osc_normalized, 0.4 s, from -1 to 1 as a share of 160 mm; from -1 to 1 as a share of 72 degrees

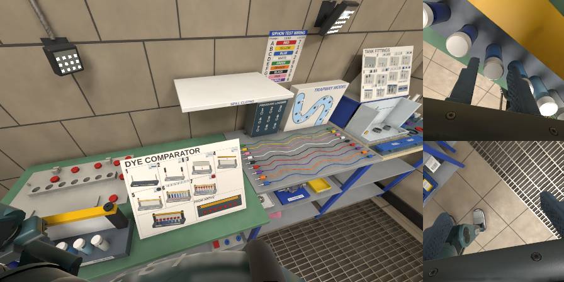R 201 -368 864, 33 1 -94, -2 -100 -1, 110. L 114 530 916, 1 5 -100, 79 -61 -2, 36. Base. Head 15 40. Camera 111 22 1438, 74 20 -64, 26 -97 0

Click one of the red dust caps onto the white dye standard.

[0.000, 0.000, 0.000, 0.000, 0.000, 0.000, -1.00, 0.000, 0.000, 0.100, 0.000, 0.000, 0.000, 0.35, 0.000, 0.000, 0.000, 0.000, 0.000]
